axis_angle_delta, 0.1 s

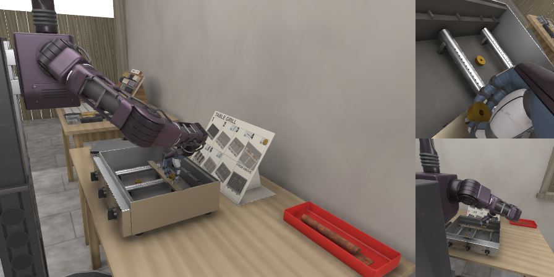R 388 -185 84, -1 1 -100, -37 93 1, 18, tips 12 22 104, 20 54 105, 5 53 105, -9 35 47, -18 35 43. Base. Camera 4 -1068 537, 49 82 -31, 86 -51 3

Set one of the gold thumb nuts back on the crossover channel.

position: 0.1 0.0 -0.7; gripper: 0.4; thumb: 0.2 1.5 -0.4; index: -0.1 -0.8 -0.2; middle: 0.0 -0.5 -0.2; ring: 0.0 0.0 0.0; little: 0.0 0.0 0.0
base: 0.0 0.0 0.0
